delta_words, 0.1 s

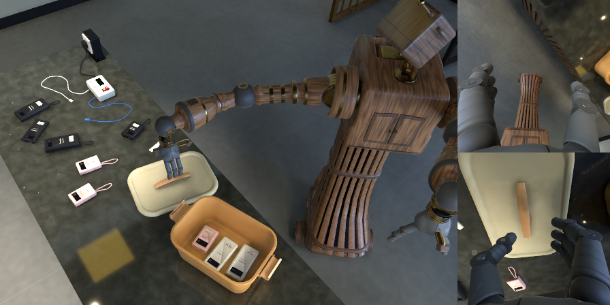R -200 1370 1073, 2 100 -5, 43 -5 -90, 59, tips 0 -40 145, 23 37 147, 0 38 147, -23 38 147. L 587 1113 613, 0 100 0, -99 0 13, 126, tips 0 76 145, 23 -74 147, 0 -74 147, -23 -74 147. Camera 1502, 2 76 65, 100 -3 0

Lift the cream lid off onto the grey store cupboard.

R right 1 up 19 near 4 tipaway 0 open 3t500499500i500501500m500501500r500501500 L right 0
